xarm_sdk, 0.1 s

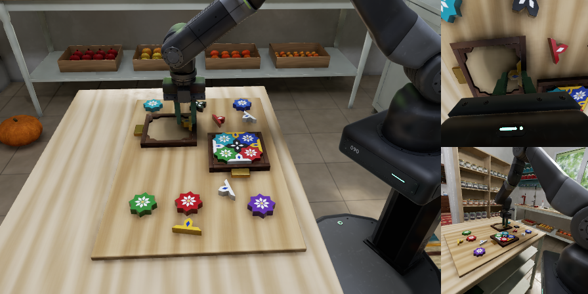R 502 -411 55, 0 0 -100, -89 46 0, 30. Base. Camera 839 334 566, -42 -68 -60, -86 51 1
arm.set_servo_cartesian([501.8, -411.0, 54.5, 179.8, -0.2, -117.2])
arm.set_gripper_position(230)
base.move(0.0, 0.0, 0.0)

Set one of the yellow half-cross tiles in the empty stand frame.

arm.set_servo_cartesian([502.2, -410.9, 49.7, 179.8, -0.2, -117.2])
arm.set_gripper_position(1)
base.move(-0.2, -0.1, 0.0)
